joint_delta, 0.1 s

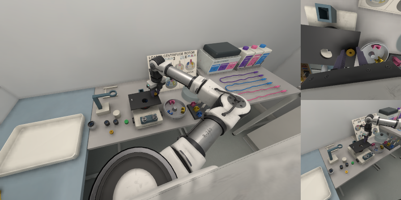R joints 76 91 -89 105 -88 90 11, 694 -199 927, 0 1 -100, 30 -95 0, 32. Torso joints 658. Base. Head -17 50. Camera 243 -23 1445, 61 -19 -77, -30 -95 0

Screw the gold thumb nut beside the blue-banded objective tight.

R499500499499501501220500 B500500500 E501500
